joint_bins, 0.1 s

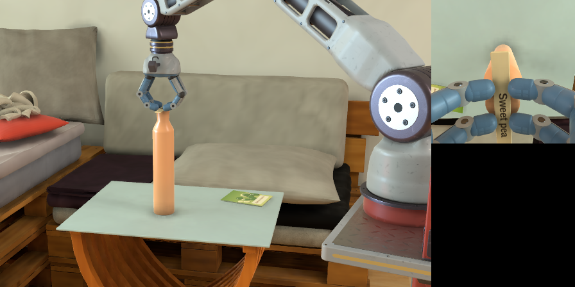R joints 22 51 61 0 68 -37, 984 -263 841, 0 0 -100, 97 26 0, 11, tips 18 -14 130, 18 12 131, -18 13 130, -18 -14 131. Torso joints 279. Base. Camera 162 1144 1159, 42 -88 -24, -90 -43 1

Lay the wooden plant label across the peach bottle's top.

128 128 128 128 128 128 28 128 127 128 128 129 128 128 129 128 128 127 128 128 128 128 128
